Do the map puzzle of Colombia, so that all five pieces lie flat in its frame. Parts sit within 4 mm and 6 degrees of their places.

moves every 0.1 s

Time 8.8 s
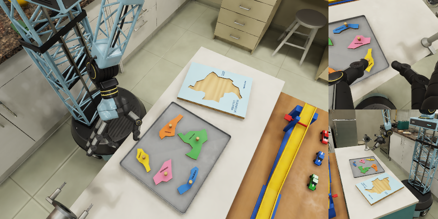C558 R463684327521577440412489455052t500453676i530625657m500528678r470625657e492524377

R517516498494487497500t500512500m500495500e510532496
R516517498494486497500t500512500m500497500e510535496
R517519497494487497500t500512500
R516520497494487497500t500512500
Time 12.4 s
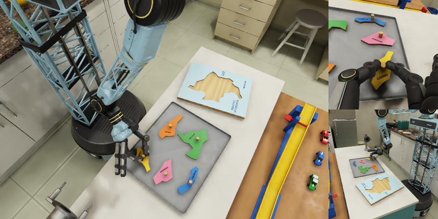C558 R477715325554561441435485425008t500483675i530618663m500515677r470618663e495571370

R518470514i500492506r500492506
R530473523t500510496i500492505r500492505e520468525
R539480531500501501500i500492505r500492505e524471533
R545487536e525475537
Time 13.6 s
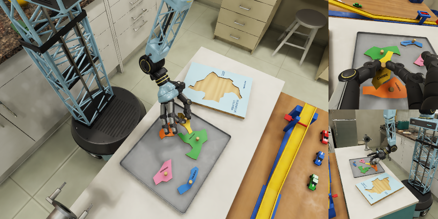C558 R526700364551561440433485428008t500483675i530597675m500515677r470597675e517545409

R547499537
R546499537500501500500
R546499538500501500500
R546500538
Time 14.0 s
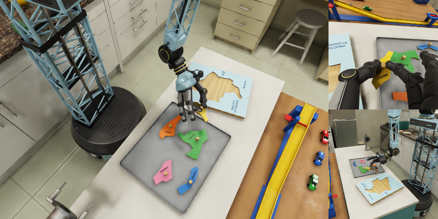C558 R542700377550561439432485429008t500483675i530595677m500515677r470595677e521542423

R546500538500501500500e507497535
R546501537e507500537
R546501537501501500500
R546502537
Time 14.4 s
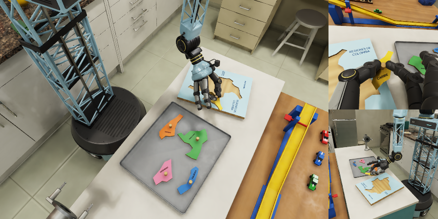C558 R563700395549561438431485430008t500483675i530595677m500515677r470595677e523542437

R546502537500501500500
R546503538500501500500
R546504538500501500500
R543508534
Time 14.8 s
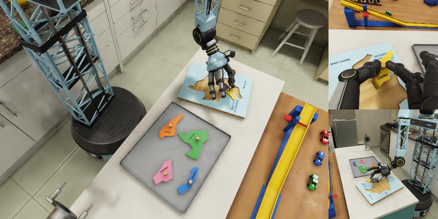C558 R580701408548561438429485431008t500483675i530595677m500515677r470595677e525546448

R537513530501501500500
R526516521
R514517512
R504513503500499500500
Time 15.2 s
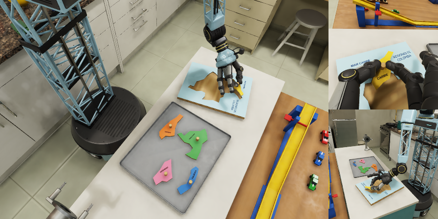C558 R593707419547562437428485432008t500483675i530595677m500515677r470595677e526555454

R500507500
hold
hold
hold
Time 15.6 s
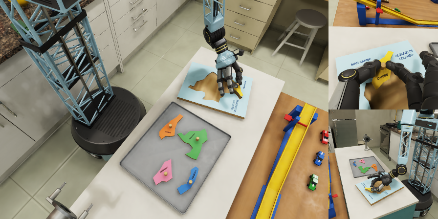C558 R594710420547562438429485431008t500483675i530595677m500515677r470595677e526557454

R499502498
R499504498499500499500
R499505498
hold
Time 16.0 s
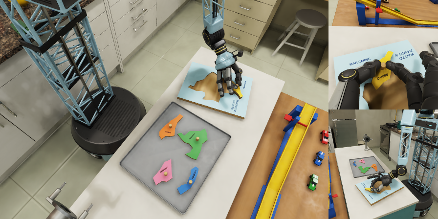C558 R594711419548561437429485431008t500483675i530595677m500515677r470595677e526559454

R500502500
R500502500e500502503
R500503500e500503503
R500503500e500503502
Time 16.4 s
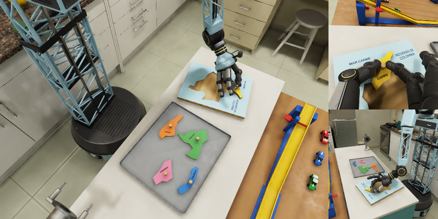C558 R594712419548561437429485431008t500483675i530595677m500515677r470595677e526560455

R500503500e500503501
R500503500
R500503499500501500500
R500503499
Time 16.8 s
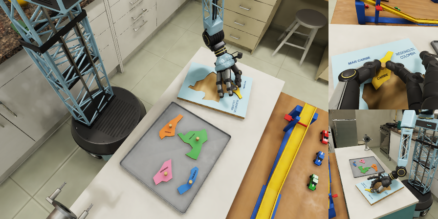C558 R594714419547561437428485432008t500483675i530595677m500515677r470595677e526561455

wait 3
R500499500t500505498m500492497
Rt500499500m500499500
R500499500m500501500
R500499500
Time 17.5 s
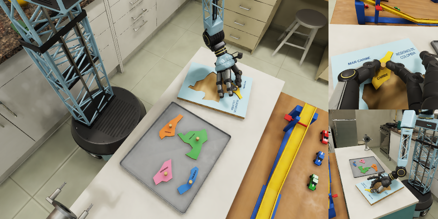C558 R594714419547561437428485432011t500482676i530595677m500516678r470595677e526561455

Rt500499500m500501500
hold
Rt500495500i500502499m500504500r500502499
Rt500494500i500516491m500506500r500516491
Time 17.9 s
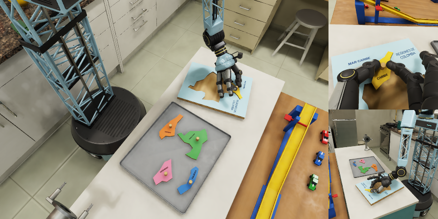C558 R594713419547561437428485432013t500481676i530595677m500517678r470595677e526561455

Ri500517491m500505500r500517491
Ri500516490r500516490
R499498500i500515489r500515489
R499490499i500512490r500512490
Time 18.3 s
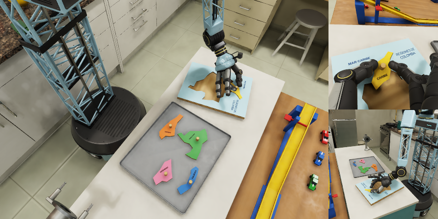C558 R594713419547561437428485432024t500475676i530615665m500523678r470615665e526561455

R497481495500499500500i500509492r500509492
R490477482501495501500i500505496r500505496
R482479468501492501500i500503498r500503498
R475483454502489502500
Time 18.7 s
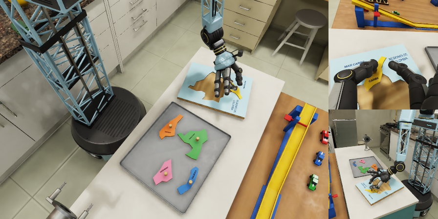C558 R590705412551562440432485428024t500475676i530625657m500523678r470625657e525551450

R472488450502488503500
R470492447503487504500
R470494447503487504500
R470495447503487503500e484485438
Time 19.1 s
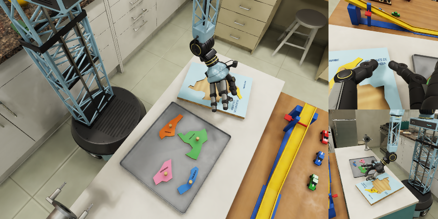C558 R579701392557566452447485417024t500475676i530625657m500523678r470625657e522541429

R470496447502487503500
R471497447502487503500
R471498446501486503500
R471498446501486502500e469495435
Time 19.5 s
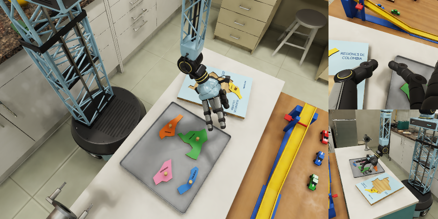C558 R567700371562570464464485408024t500475676i530625657m500523678r470625657e513537404

R471498446501486501500e466498437
R471499446500486500500e462501437
R470500446500486499500e458504438
R470501445500486497500e455507440
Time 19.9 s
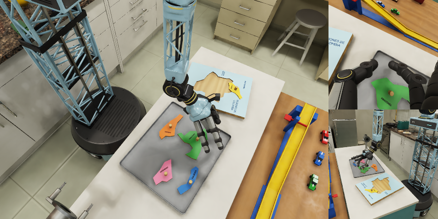C558 R555700350567571477482485403024t500475676i530625657m500523678r470625657e499537380

R471501445500485496500e453511443
R471502445500485496500e452514447
R470503446500485495500e453519452
R470504446500485495500e455521458
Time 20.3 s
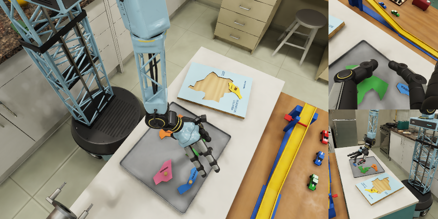C558 R544701329574567491502485401024t500475676i530625657m500523678r470625657e480542359

R471504446501485494500e460526465
R471506446501486495500
R471508447501486495500
R475510453500487496500
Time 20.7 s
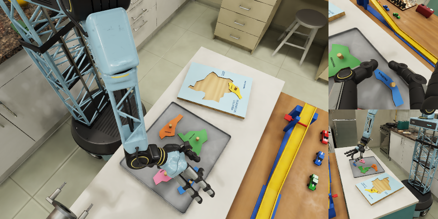C558 R532703308578562508521485403024t500475676i530625657m500523678r470625657e466554346

R478514461500490497500
R487516476500494498500
R494516489500497499500
R499510498
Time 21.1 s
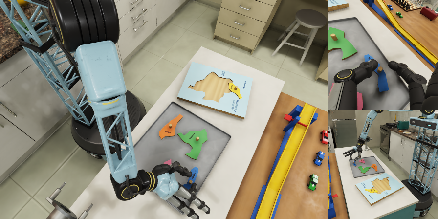C558 R526709297579559517531485406024t500475676i530625657m500523678r470625657e460568342

R500504500
hold
hold
R501504501
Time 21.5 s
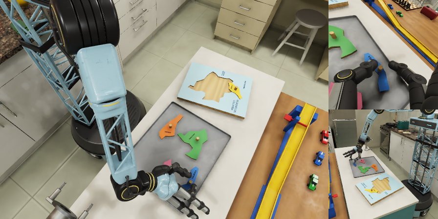C558 R526710297579559517531485406024t500475676i530625657m500523678r470625657e460569342

R501508502
R501512502
R500512501
R500511501
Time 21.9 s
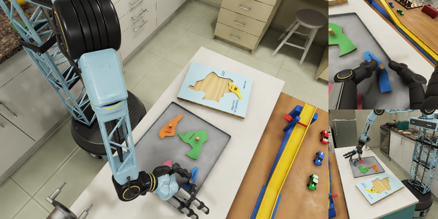C558 R526714297579559517531485406024t500475676i530625657m500523678r470625657e460573343

R500508500t500502500m500498500
R500505500t500505500m500495500
R499503500
Rt500505500m500495500
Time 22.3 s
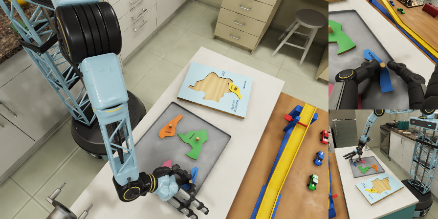C558 R526717297579559517531485406017t500478676i530625657m500519678r470625657e460576343

R500500500t500505500m500495500
Rt500505500m500495500
Rt500502500m500499500
Rt500503498i500499501m500493497r500499501
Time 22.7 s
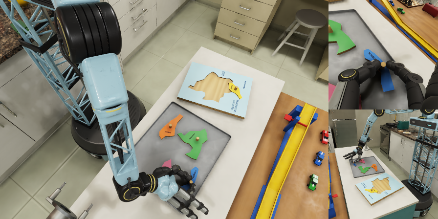C558 R526717297579559517531485406011t500482676i530625657m500516679r470625657e460576343

Rt500507497i500496504m500487494r500495504
R500498500t500511495i500491507m500482492r500491507
R500490501i500491507r500492506
R501481504500501500500i500492506r500492506
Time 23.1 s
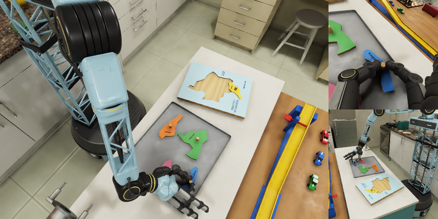C558 R526716297579559517531485406008t500483675i530618663m500514677r470618663e460574343

R505473514500504501500i500492506r500492505
R510471528500508502500i500492505r500492505
R516474542499512503500i500492505r500492505
R519480551499515504500i500492505r500492505
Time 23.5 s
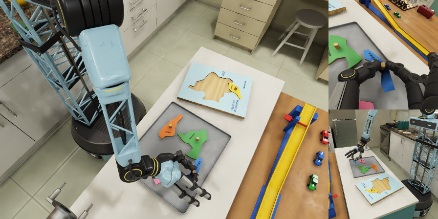C558 R530705307579561507521485403008t500483675i530607670m500514677r470607669e465556345

R518486553500516506500i500492505r500492505
R518489551500515506500r500491504e520463520
R518491550500515506500
R518492550501515506500i500499500r500495502
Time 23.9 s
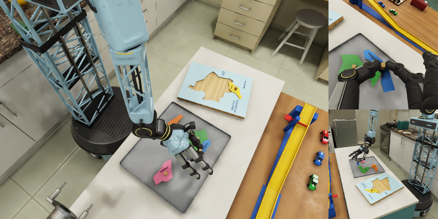C558 R537700327573567490500485401008t500483675i530600675m500514677r470597675e473540354

R519493551501515506500
R519495551501515506500i500499500e547482549
R520495552501516505500i500497501e549485555
R521496553501516504500e548488560
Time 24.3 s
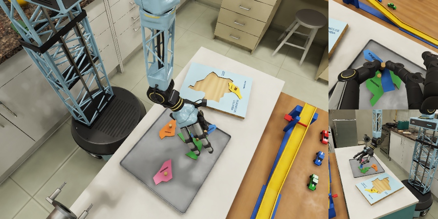C558 R544698348564573476480486403008t500483675i530598675m500514677r470595676e491532372

R521496554500517503500i500496501
R521498555500517502500
R522499557500517501500
R523500557499517499500
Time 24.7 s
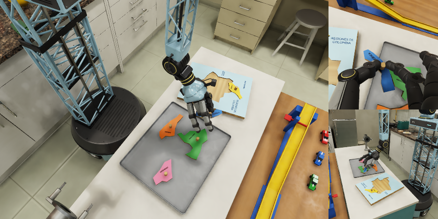C558 R550697367556575464461486409008t500483675i530594676m500514677r470595676e507529397

R523501557498517498500e533506573
R523503557497517497500e529510573
R523504557497517496500e524513570
R523506557496516495500e520517567
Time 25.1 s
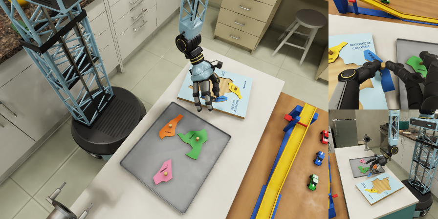C558 R559698393547572449439485422008t500483675i530594676m500514677r470595676e518532425

R523506556495516495500
R523507557494516495500
R523508557494516495500
R522509556495516496500
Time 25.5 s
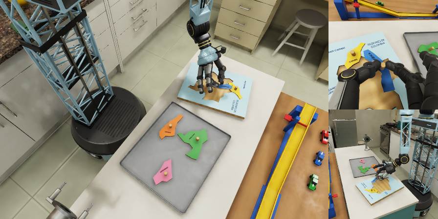C558 R567700413540566437424485437008t500483675i530594676m500514677r470595676e524541449

R521511555495516496500
R519514549496515497500
R515517540497512498500
R509518523499507499500
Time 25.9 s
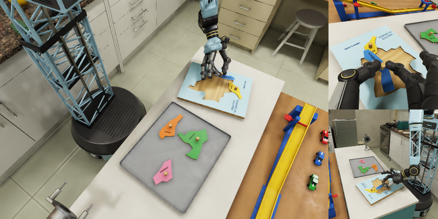C558 R575705436526560424411485457008t500483675i530594676m500514677r470595676e525555463

R503517510
R501510501
R501504500
R501500500500500500500
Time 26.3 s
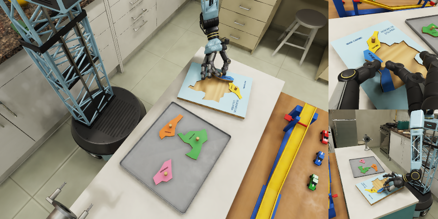C558 R576710438525560424410485459008t500483675i530594676m500514677r470595676e526561465

hold
hold
R499501498
R498503497
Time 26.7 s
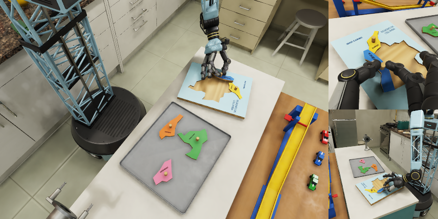C558 R576710438525560424410485459008t500483675i530594676m500514677r470595676e526562465

hold
R499502499
R500502500
R500503500
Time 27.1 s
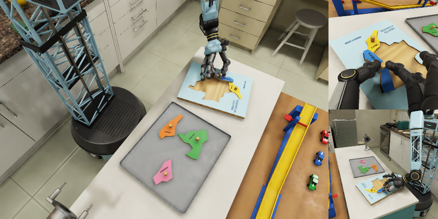C558 R576711438525560424410485459008t500483675i530594676m500514677r470595676e526563464

R500503500
R500503500
R500503500
R500503500
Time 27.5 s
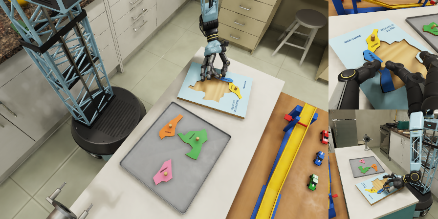C558 R576713438525560424410485459008t500483675i530594676m500514677r470595676e526564465

R500502500
R500502501
R501501501500501500500
hold
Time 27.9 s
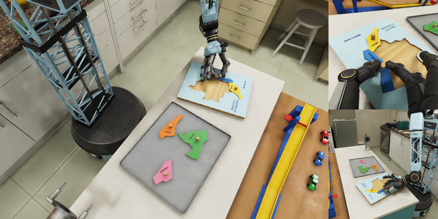C558 R576714438524560423410485460008t500483675i530594676m500514677r470595676e526565465

R500500500
hold
hold
hold
Rt500505498m500492497
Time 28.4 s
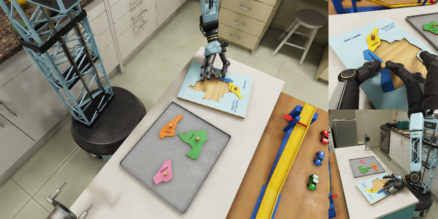C558 R576714438524560423409485460009t500483675i530594676m500515677r470595676e526565465

R500499500t500499500m500499500
Rm500501500
hold
Rt500499500m500501500
Ri500502499m500501500r500502499
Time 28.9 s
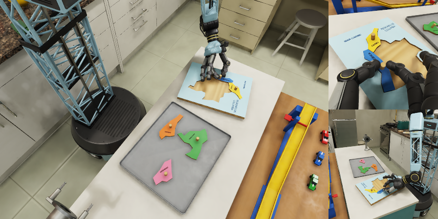C558 R576714438524560423410485460013t500481675i530594676m500517678r470595676e526565465

Rt500495500i500504498m500505500r500504498
Rt500494500i500514493m500506500r500515492
Rt500495500i500522488r500517491
R500498500i500520488r500516490
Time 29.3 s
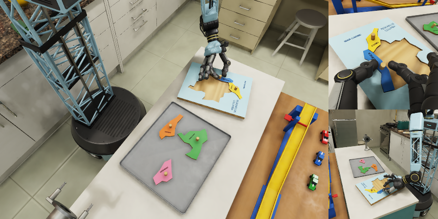C558 R576714438524560423410485460023t500476675i530612667m500522678r470610668e526565465

R499490498i500514490r500514490
R497481495i500509493r500512491
R490477483i500506495
R482479469
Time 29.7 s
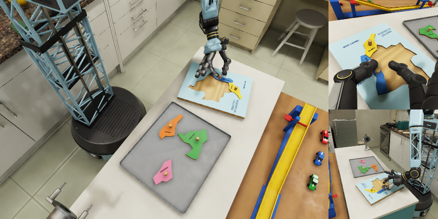C558 R573707434524560423410485460024t500475675i530623658m500523678r470624658e526558463

R476484456501501500500i500502498r500501499
R473489452502502501500
R471493449502502501500e498480472
R471495449502502501500
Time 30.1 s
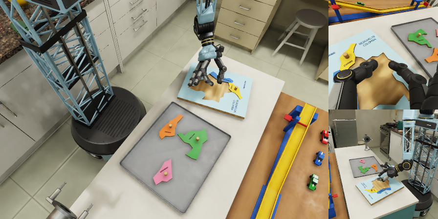C558 R562702414523562425409486461024t500475675i530625657m500523678r470624657e525548452

R471496449502501501500
R471496449502501501500
R471497449502501501500
R472497450502502501500
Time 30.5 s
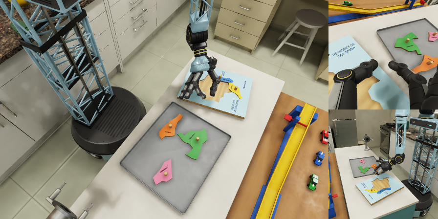C558 R551701394521564426409486462024t500475675i530625657m500523678r470624657e523542439

R471499449
R471499448501501501500
R471499449
R471499449500501500500
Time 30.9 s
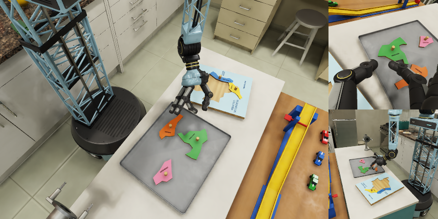C558 R541701375520565427408486463024t500475675i530625657m500523678r470624657e521540425

R471500449
R471500449499501500500
R471500449499501500500e490503469
R470501450499501500500
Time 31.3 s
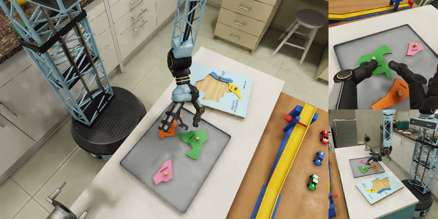C558 R527701352519565426408485464024t500475675i530625657m500523678r470624657e517541411

R471502450498501499500
R471502449
R471503449498500499500
R471503450498500500500
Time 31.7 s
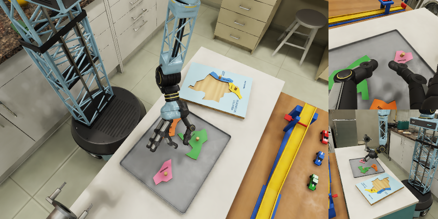C558 R515702331519563424407485465024t500475675i530625657m500523678r470624657e511543396

R471505450498501500500e484511468
R472506451498501499500e484512470
R474509455
R478512463
